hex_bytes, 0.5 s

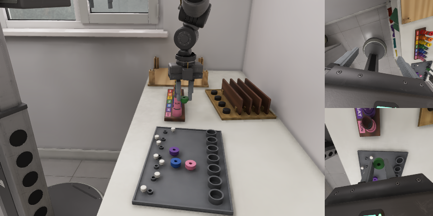R 78 336 811, 0 100 0, 99 0 12, 29. L -295 55 1279, 0 100 0, 85 0 -52, 110. Camera 473, 0 42 91, 100 0 0

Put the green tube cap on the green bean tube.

DFF87472F7FC80D969FF9800800800800800800000
